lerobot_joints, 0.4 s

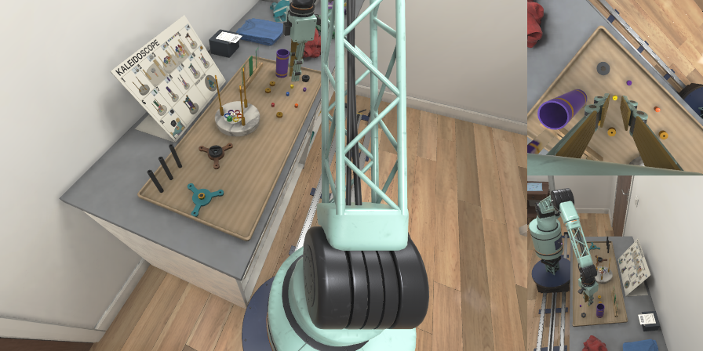R joints 37 50 83 1 47 77, 745 -542 78, -1 2 -100, -91 42 1, 29. Torso joints 79. Base. Camera 37 166 718, 46 -35 -82, -61 -79 0
{"j1.pos": 37.4, "j2.pos": 50.4, "j3.pos": 83.0, "j4.pos": 0.7, "j5.pos": 47.4, "j6.pos": 77.1, "grip.pos": 17, "t1.pos": 79.4, "forward.pos": 0.0, "left.pos": 0.0, "turn_left.pos": 0.0}

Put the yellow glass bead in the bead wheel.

{"j1.pos": 37.2, "j2.pos": 51.0, "j3.pos": 84.3, "j4.pos": 0.1, "j5.pos": 44.3, "j6.pos": 77.5, "grip.pos": 17, "t1.pos": 79.5, "forward.pos": -0.1, "left.pos": 0.0, "turn_left.pos": 0.0}
